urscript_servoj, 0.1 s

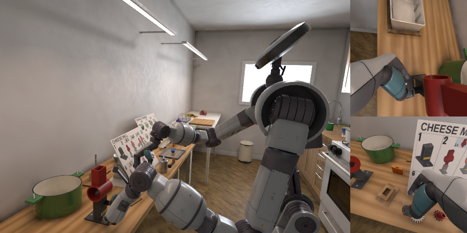R joints 59 28 -55 103 44 -80 72, 668 45 955, -24 41 -88, 95 -7 -30, 24, tips 21 27 153, 22 89 155, 8 54 93. L joints 21 13 12 112 16 -90 111, 679 353 915, 65 -54 -53, -2 -71 70, 19, tips 22 -31 153, 23 -85 155, 9 -54 92. Torso joints 544. Base. Camera 217 1044 1453, 27 -95 -17, -96 -28 4
servoj([1.0344, 0.4826, -0.9685, 1.7990, 0.7759, -1.3954, 1.2633]) # right
rq_move(203) # right
set_thumb([0.021, 0.027, 0.153]) # right
set_index([0.022, 0.089, 0.155]) # right
set_middle([0.008, 0.054, 0.093]) # right
servoj([0.3624, 0.2217, 0.2060, 1.9482, 0.2869, -1.5682, 1.9331]) # left
rq_move(215) # left
set_thumb([0.022, -0.031, 0.153]) # left
set_index([0.023, -0.085, 0.155]) # left
set_middle([0.009, -0.054, 0.092]) # left
set_torso([0.544])
set_base([0.000, 0.000, 0.0000])

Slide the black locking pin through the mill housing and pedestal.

servoj([1.0339, 0.4826, -0.9687, 1.7999, 0.7757, -1.3960, 1.2638]) # right
rq_move(204) # right
set_thumb([0.022, 0.027, 0.153]) # right
servoj([0.3689, 0.2210, 0.2036, 1.9402, 0.2833, -1.5658, 1.9334]) # left
set_base([0.000, 0.000, 0.0002])
